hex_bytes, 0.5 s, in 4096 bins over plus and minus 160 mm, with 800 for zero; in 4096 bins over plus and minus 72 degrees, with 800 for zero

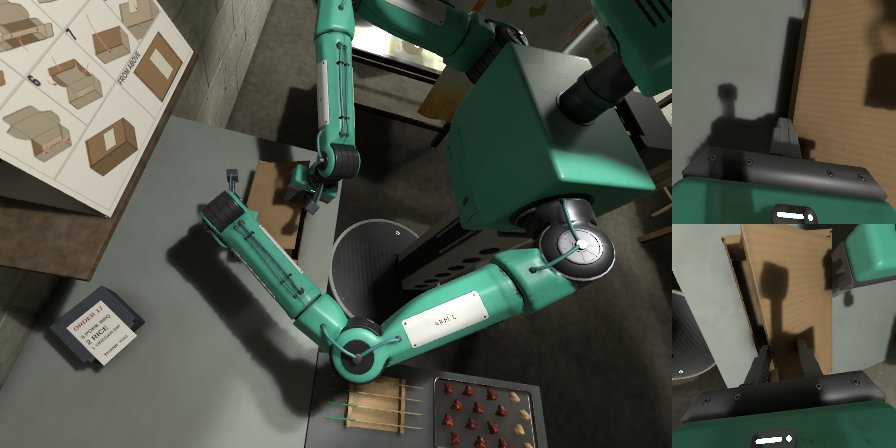R 64 737 407, -32 95 3, -94 -32 10, 39. L -80 803 366, 4 93 37, 99 1 -13, 0. Base. Camera 876, 20 88 42, 97 -23 0

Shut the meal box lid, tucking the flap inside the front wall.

8037528BA7418047FCA75800800800800800800FFF800800800
